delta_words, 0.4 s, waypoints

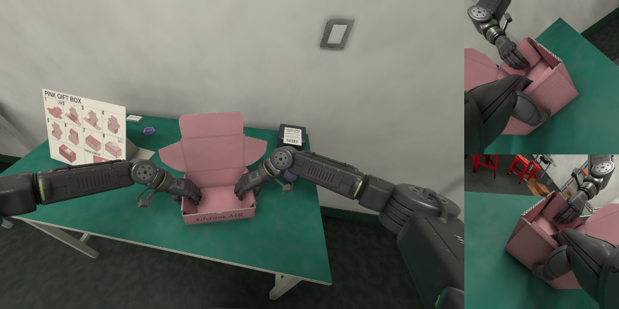R 59 565 346, -2 100 0, -99 -1 -12, 28, tips 13 26 103, 18 67 105, 3 67 105, -11 67 102, -23 63 92. L -152 565 320, 1 100 0, -99 1 -12, 28, tips 13 -27 103, 17 -67 105, 3 -67 105, -11 -67 102, -23 -63 92. Base. Camera 603, 0 71 70, 100 0 0

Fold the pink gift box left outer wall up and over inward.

R right 5 down 1 away 1 tipaway 0 close 17t501511497i499484497m501489497r500496499l500498500 L left 4 down 1 near 1 tipaway 0 close 17t501486495i500519496m500510498r501504499l500502500 B500500500
